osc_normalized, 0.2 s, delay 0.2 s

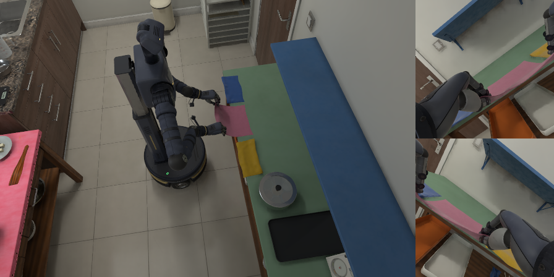R 374 -253 861, 49 10 -87, 87 6 49, 0, tips 14 42 125, 21 52 126, 4 49 125, -13 47 122, -27 49 110. L 385 -45 862, 48 -14 -87, -86 14 -49, 0, tips 15 -40 125, 22 -50 126, 4 -49 126, -13 -46 122, -28 -49 109. Base. Camera 192 -1178 2378, 5 50 -86, 98 -19 -6

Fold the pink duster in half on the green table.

[0.045, -0.002, 0.037, -0.004, 0.059, -0.001, 1.00, 0.000, 0.000, 0.000, 0.000, 0.000, 0.000, 0.000, 0.000, 0.000, 0.000, 0.000, 0.000, 0.000, 0.000, 0.000, 0.043, -0.004, 0.038, 0.001, 0.054, 0.014, 1.00, 0.000, 0.000, 0.000, 0.000, 0.000, 0.000, 0.000, 0.000, 0.000, 0.000, 0.000, 0.000, 0.000, 0.000, 0.000, 0.000, 0.000, 0.000]
